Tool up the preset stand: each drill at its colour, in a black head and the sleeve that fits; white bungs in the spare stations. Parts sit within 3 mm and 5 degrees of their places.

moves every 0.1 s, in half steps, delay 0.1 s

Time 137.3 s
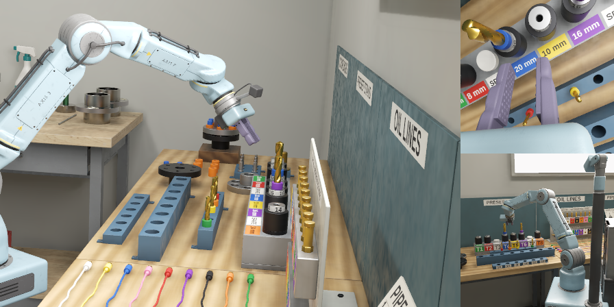C511 R521587708560576476462501408024e424522679

R432574476499494501500
R433570475500494500500
R443554479501496501500
R460534486501496501500
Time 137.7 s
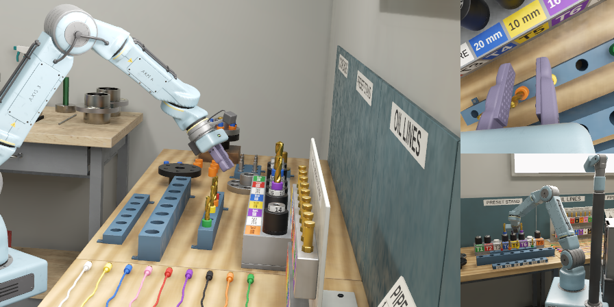C511 R507602703561576478466500406024e418518677

R479516492
hold
hold
R503506506500500500496
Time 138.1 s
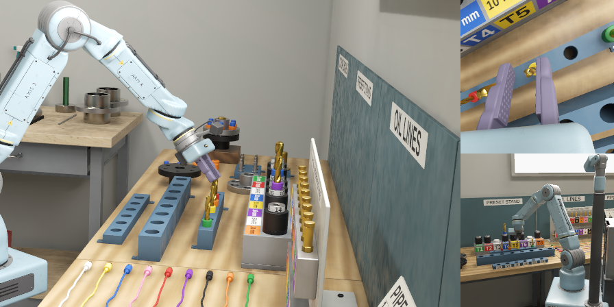C511 R503605701561577480467501405024e416518677

R504516510
R502538509
R501552504
R501540504
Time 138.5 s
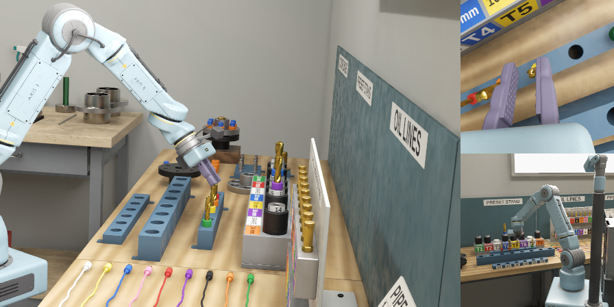C511 R503611703561577480467501405020e421521679

R503518506
hold
R501500504
R501500501500500500480
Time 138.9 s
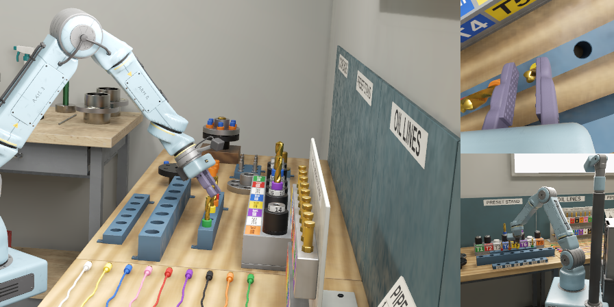C511 R504615704561577479467501405020e422522680

R500500500
hold
hold
hold
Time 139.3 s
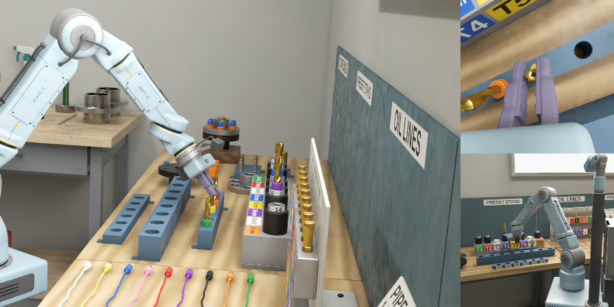C511 R504615704561577479467500405009e422522680

hold
R500496500
R500484500
R500466500
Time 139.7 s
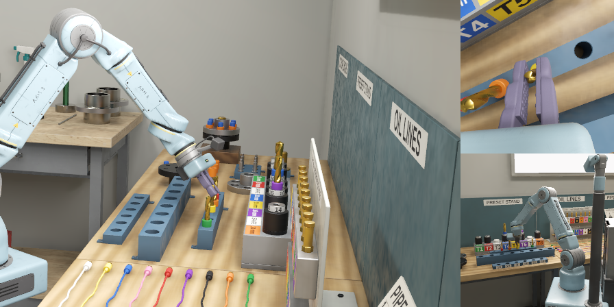C511 R504614704561577479467501405009e421521680

R500438500
R500418500
R504420499
R513434499
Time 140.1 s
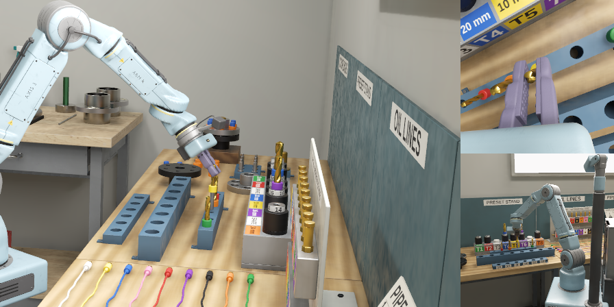C511 R504598704561577480468501405009e414517677

R540442496
R565446494
R581452493e547522492
R584452493e553528492
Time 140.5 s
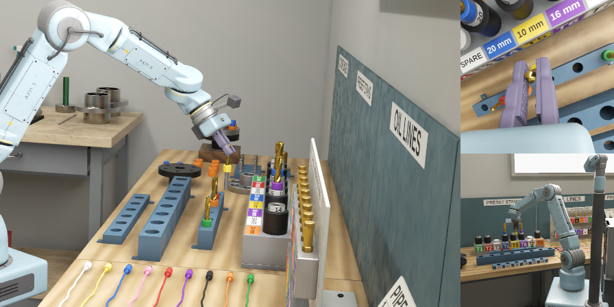C511 R516586703561577479467500405009e419519675

R587452491e555532498
R588458492e558538504
R582470492e561544507
R575482493e556546508
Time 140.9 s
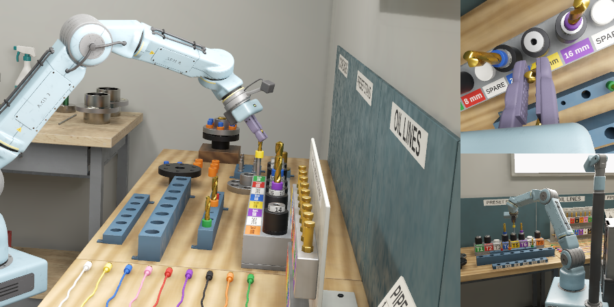C511 R535577701561577480467500405009e432527675

R550502495e541534506
R523516498e521518502
R507512499e507506502
Re501500501
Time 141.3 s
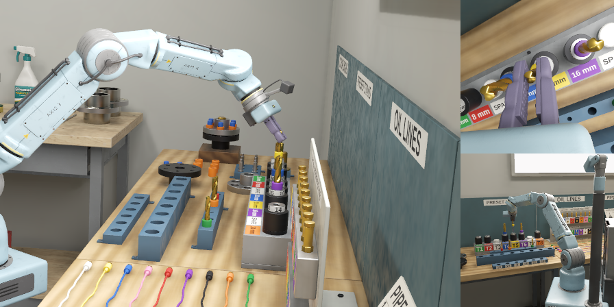C511 R542579700561577479468500405009e438532676

hold
hold
R500506500
R500512500
R500518500
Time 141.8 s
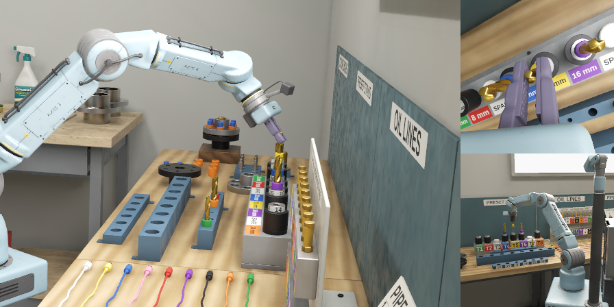C511 R542580700561577480467501405009e438532676

R500520500
R500528500
R499536501
R499538501
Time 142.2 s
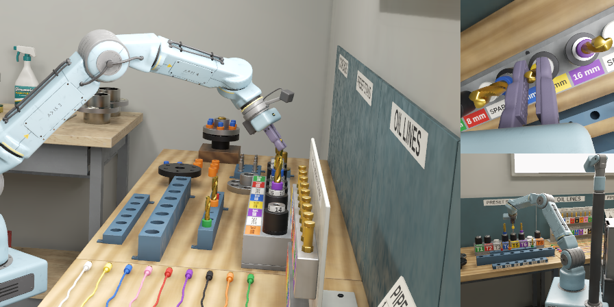C511 R542585700561577479467501405009e439533676

R500534500
R500526500
R500518500
hold
